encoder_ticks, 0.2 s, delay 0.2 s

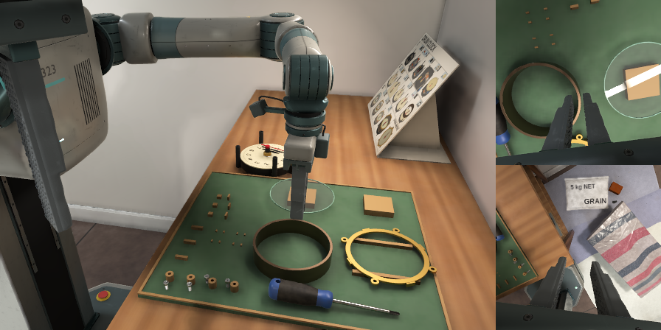R joints 150 71 -116 105 -63 115 -110, 429 -490 347, 0 1 -100, -57 -82 -1, 40. L joints 92 12 -90 93 -88 90 -101, 586 -30 67, 0 0 -100, 4 100 0, 17. Torso joints 619. Base. Camera 626 -665 508, -19 86 -48, 98 21 0
3755,2861,729,3239,1326,3361,799,40,3091,2189,1022,3106,1042,3072,893,17,619,0,0,2048

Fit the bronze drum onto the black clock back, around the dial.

3755,2862,729,3239,1326,3361,798,40,3085,2189,1019,3108,1034,3066,894,17,619,0,0,2048
